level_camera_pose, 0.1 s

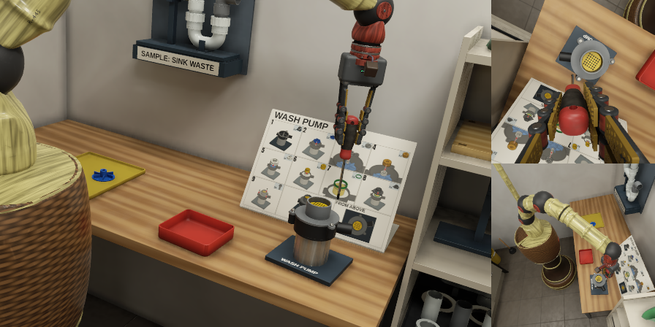R 274 345 1154, -1 100 -1, -100 -1 -3, 30. Base. Camera 666, 4 36 93, 99 -11 0
R569586538499600499400499497030 B500500500

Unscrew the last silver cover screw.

R570585535499600500411499545021
